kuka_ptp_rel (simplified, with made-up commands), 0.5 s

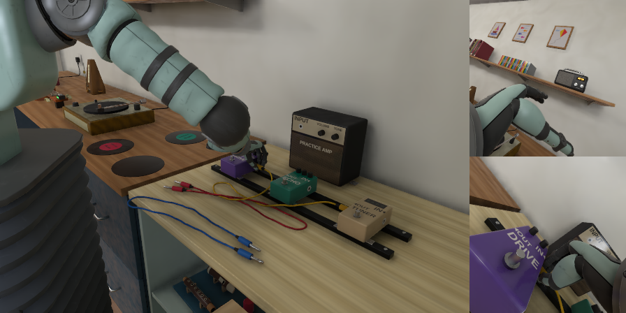R joints -17 52 -8 97 150 58 -109, 331 -579 801, 19 -28 -94, 66 -67 34, 7, tips 12 29 105, 17 49 106, 4 49 106. L joints 29 43 -23 118 66 -19 66, 481 67 1178, 12 -98 -14, -91 -5 -41, 81, tips 13 10 103, 18 -89 104, 3 -89 105. Torso joints 319. Camera -628 -482 1234, 92 -2 -39, -2 -100 0

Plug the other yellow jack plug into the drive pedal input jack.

R: PTP_REL {A1 -1.45, A2 0.45, A3 0.81, A4 0.01, A5 0.39, A6 -1.45, A7 1.00}
R: GRIP(6.9)
R: SET_thumb({thumb_x -7.3, thumb_y -37.9, thumb_z 21.1})
R: SET_index({index_x 1.6, index_y 26.0, index_z 13.0})
R: SET_middle({middle_x -0.9, middle_y 13.8, middle_z 6.5})
L: PTP_REL {A1 -0.14, A2 -0.34, A3 0.24, A4 0.26, A5 -0.39, A6 -0.49, A7 0.35}
